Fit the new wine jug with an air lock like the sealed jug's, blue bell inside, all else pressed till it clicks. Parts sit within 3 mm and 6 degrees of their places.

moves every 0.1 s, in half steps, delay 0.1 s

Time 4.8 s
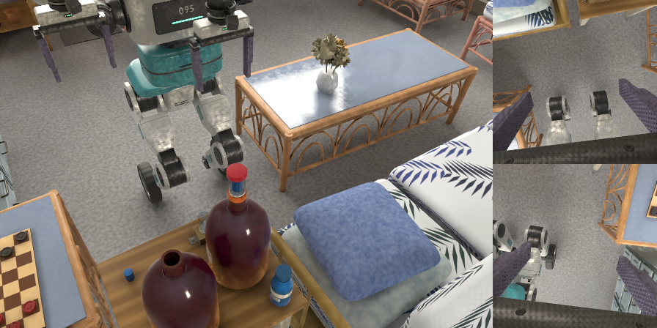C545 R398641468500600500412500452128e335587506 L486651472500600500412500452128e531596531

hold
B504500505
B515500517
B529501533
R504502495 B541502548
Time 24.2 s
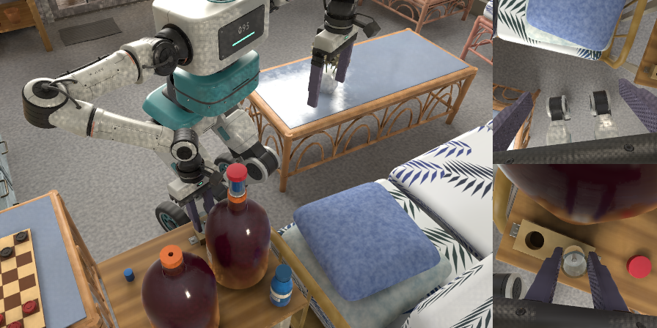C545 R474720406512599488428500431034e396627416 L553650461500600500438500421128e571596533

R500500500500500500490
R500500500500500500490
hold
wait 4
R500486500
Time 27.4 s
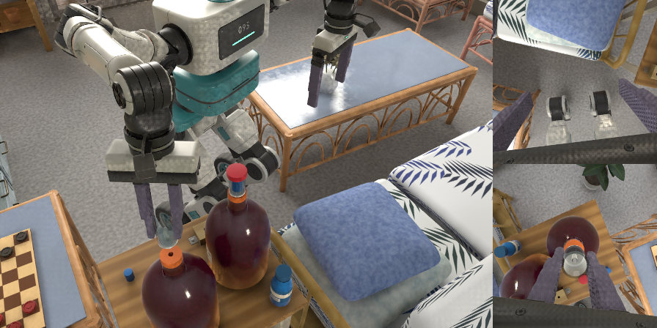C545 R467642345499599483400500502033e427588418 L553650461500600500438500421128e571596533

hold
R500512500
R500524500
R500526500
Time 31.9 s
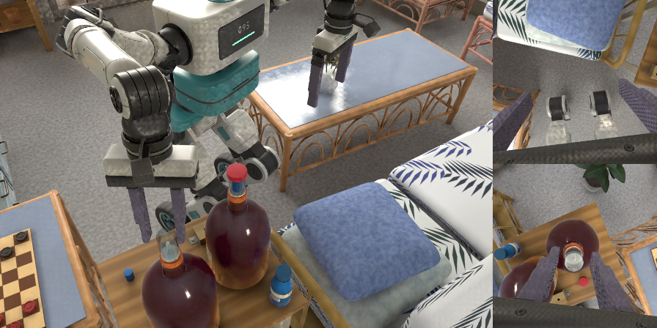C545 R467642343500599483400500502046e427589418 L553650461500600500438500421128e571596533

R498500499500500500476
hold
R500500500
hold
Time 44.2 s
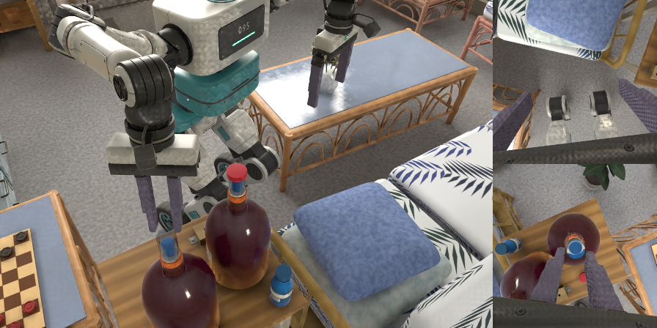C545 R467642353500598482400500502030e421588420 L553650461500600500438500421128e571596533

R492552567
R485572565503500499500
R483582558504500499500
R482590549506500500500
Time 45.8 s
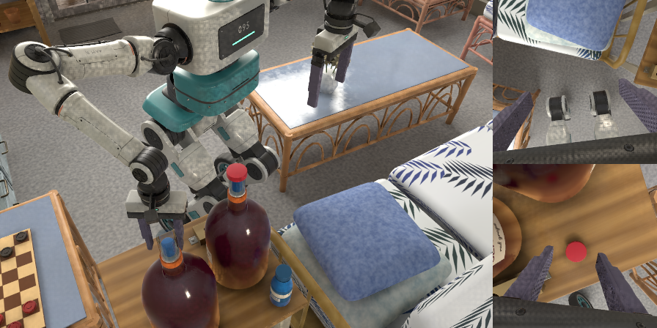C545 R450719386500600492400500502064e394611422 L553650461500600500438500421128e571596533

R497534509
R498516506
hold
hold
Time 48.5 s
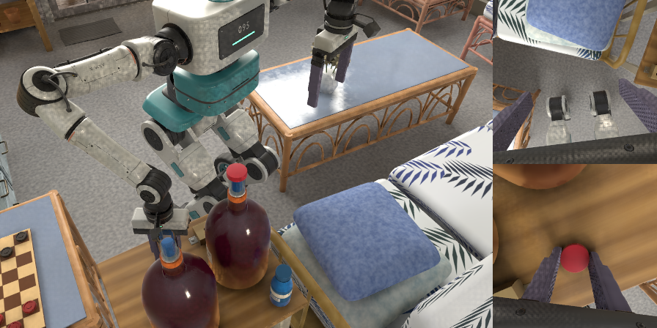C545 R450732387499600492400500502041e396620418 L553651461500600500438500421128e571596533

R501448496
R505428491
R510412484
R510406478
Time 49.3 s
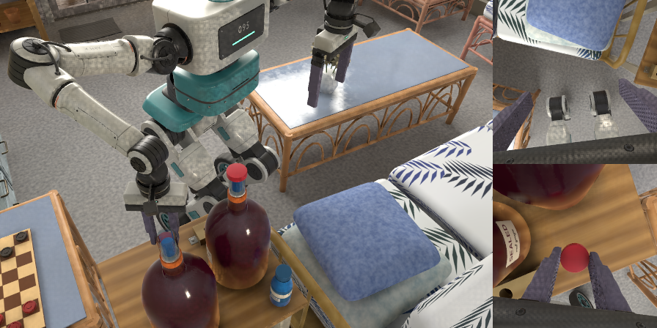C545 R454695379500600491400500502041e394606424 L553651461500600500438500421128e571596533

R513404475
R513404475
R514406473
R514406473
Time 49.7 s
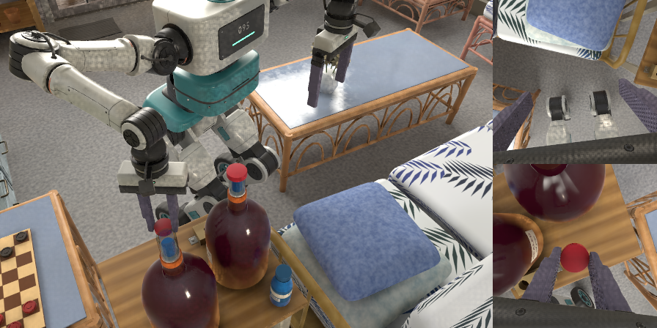C545 R457676374500600492400500502041e397603424 L553650461500600500438500421128e571596533

R515406471
R516406468
R518410464
R518414457
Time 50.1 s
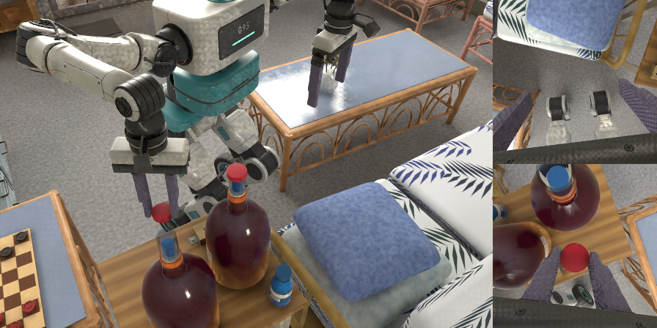C545 R460655368499600492400500502041e406594423 L553650461500600500438500421128e571596533

R519426447
R521442437
R519472430
R517498430
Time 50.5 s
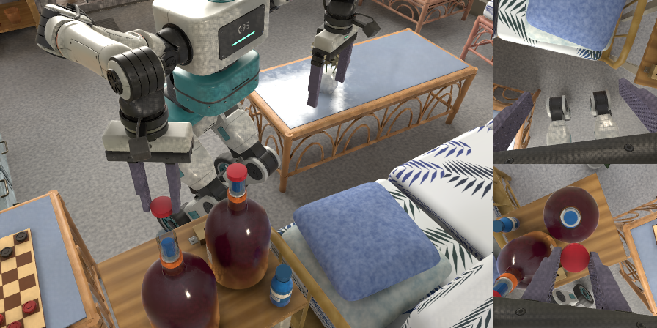C545 R465640356500600492400500502041e423589419 L553650461500600500438500421128e571596533

R511510447
R505510468
R502506484
hold
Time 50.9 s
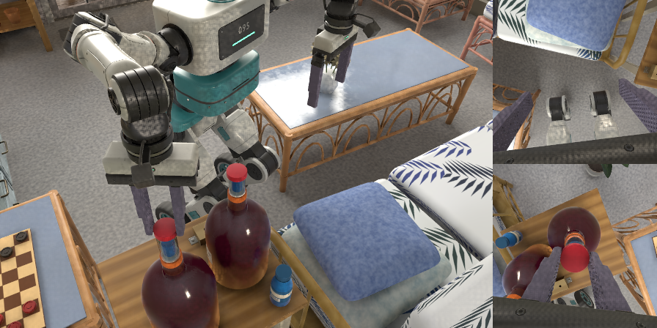C545 R467642346499600492400500502041e431591415 L553650461500600500438500421128e571596533

hold
hold
R497502501
hold
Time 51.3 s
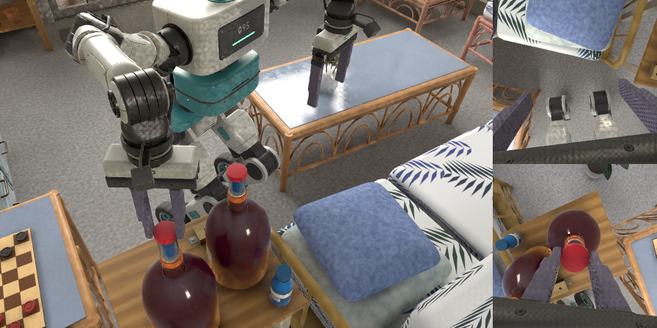C545 R467642346499600491400500502041e431591415 L553651461500600500438500421128e571596533

R497502501
R498504499
R500506500
R500506500
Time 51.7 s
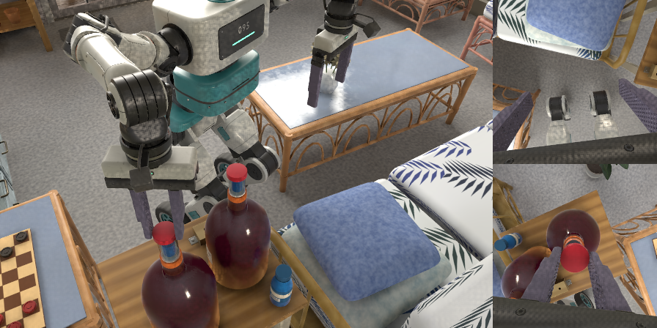C545 R467643346499600491400500502041e430591415 L553651461500600500438500421128e571596533

R500504500
R500506500
R500510500
R500512500
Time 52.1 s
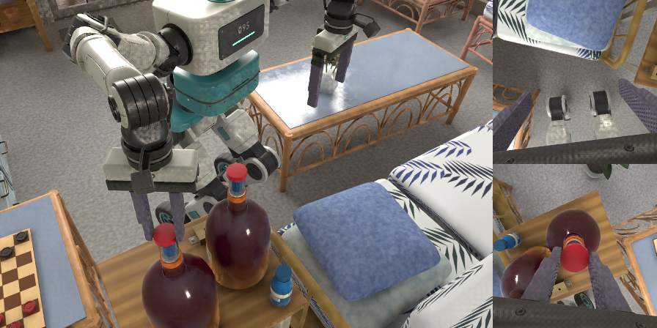C545 R467644346499600491400500502041e430591415 L553651461500600500438500421128e571596533

hold
hold
R497510501502500501500
R495518502504500501500
R491528501506502502500
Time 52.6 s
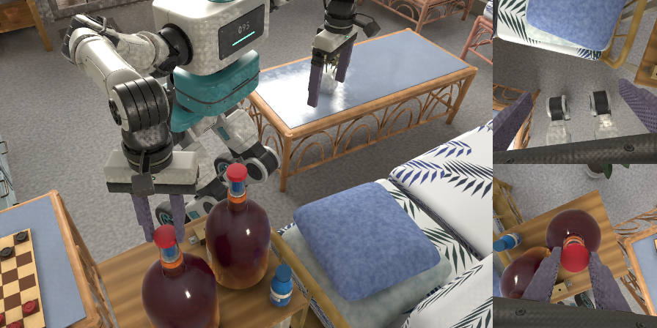C545 R467645346500600491400500502041e429592415 L553650461500600500438500421128e571596533

R489536502507502505500
R486542503509502505500
R484548503511502506500
R484550503
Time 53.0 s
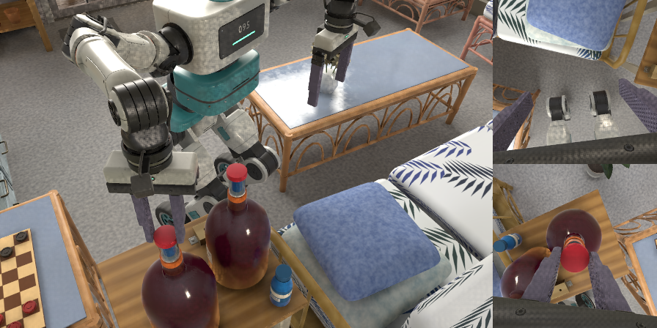C545 R467645346500600492400500503041e430592414 L553650462500600500438500421128e571596533

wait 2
R484544503
R487536502507500505500
R491522501505500504500
R496508501501500503500
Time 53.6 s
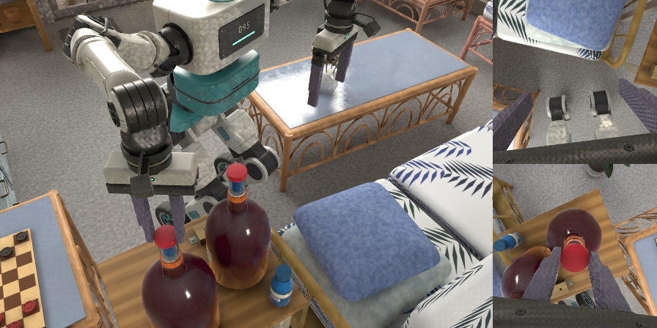C545 R467645346500600492400501503041e430592415 L553651461500600500438500421128e571596533

R497500501
R498494499499500502500
R498492499
hold
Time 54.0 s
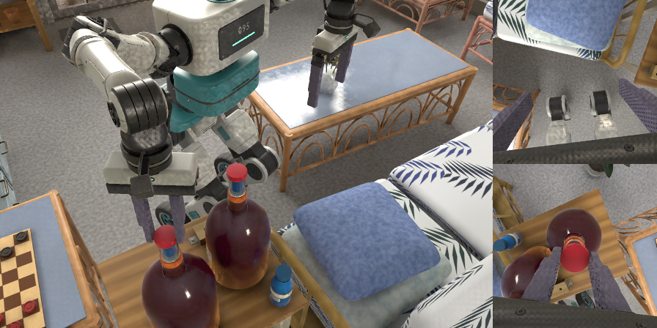C545 R467645346500600492400500503041e430592415 L553650461500600500438500421128e571596533

hold
R497492501497500501517
hold
hold
hold
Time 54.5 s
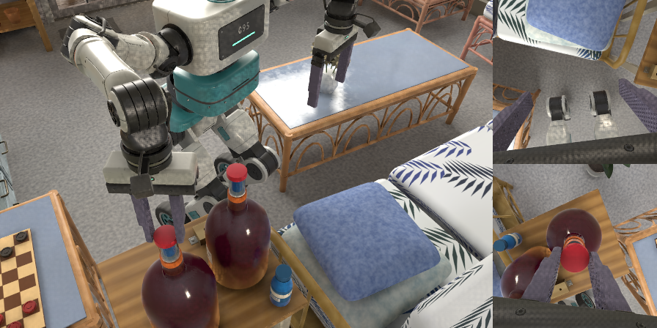C545 R466645346500600492400500503058e429591415 L553650461500600500438500422128e571596533

hold
hold
R500496500
R502484501
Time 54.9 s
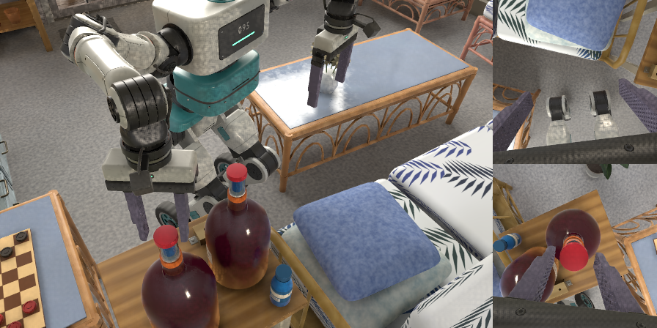C545 R466644346500600491400500503058e429591415 L553650461500600500438500421128e571596533

R502472507
R500464517
R501466539500500500540
R502476569500500500540
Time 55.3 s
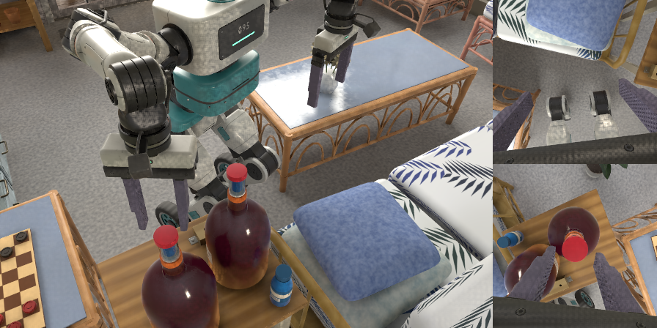C545 R467637350499600491400500503058e428588418 L553651461500600500438500421128e571596533

R503486586500500500540
R501494584502500501540
R501498568502500501540
R501498545502500501530
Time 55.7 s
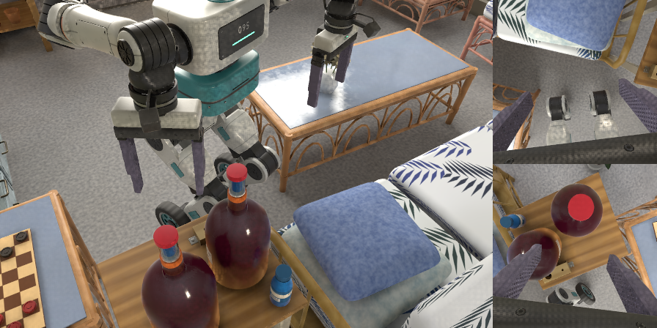C545 R467635367499600491400499503102e415585425 L553650461500600500438500421128e571596533

R502498524
R501500509
hold
hold
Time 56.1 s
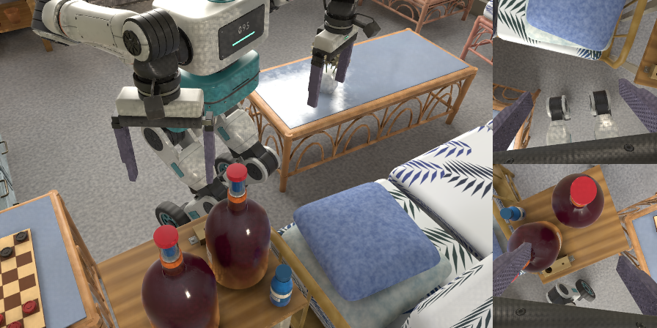C545 R467634371499600491400499503128e414585426 L553650461500600500438500421128e571596533

hold
hold
hold
hold
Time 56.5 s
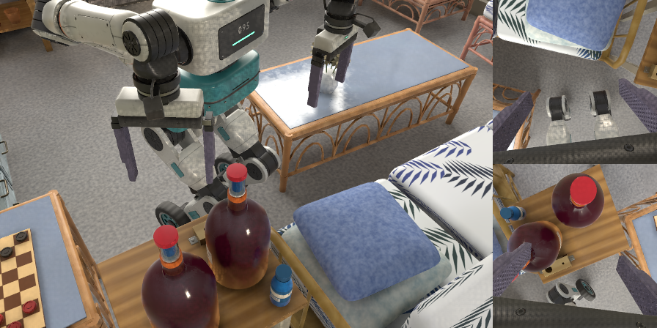C545 R467634371499600491400499503128e414585426 L553650461500600500438500421128e571596533

hold
hold
hold
hold
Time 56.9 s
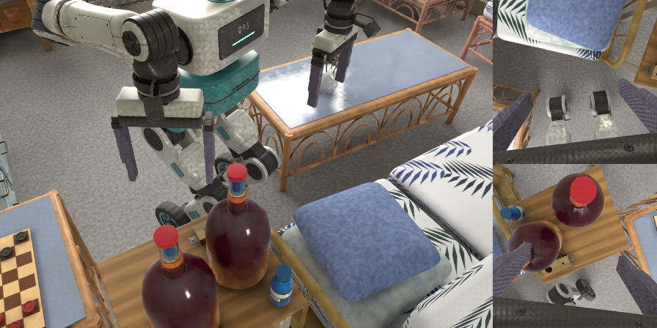C545 R467634371499600491400499503128e414585426 L553650461500600500438500421128e571596533

done
